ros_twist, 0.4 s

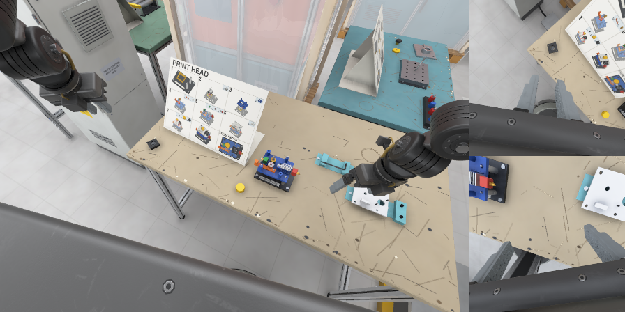R 463 -247 1024, 7 17 -98, 29 -95 -14, 110. L 437 464 1195, 36 15 -92, 39 -92 0, 27. Base. Head 14 55. Camera 120 18 1574, 55 14 -82, 25 -97 0

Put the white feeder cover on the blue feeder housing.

right_twist: {linear: {x: 0.078, y: -0.149, z: -0.105}, angular: {x: 0.20, y: -0.33, z: 1.22}}
right_gripper: {position: 0.110}
left_twist: {linear: {x: 0.000, y: 0.000, z: 0.000}, angular: {x: 0.00, y: 0.00, z: 0.00}}
left_gripper: {position: 0.027}
cmd_vel: {linear: {x: 0.000, y: 0.000}, angular: {z: 0.000}}
head: {pan: 0.00, tilt: 0.00}
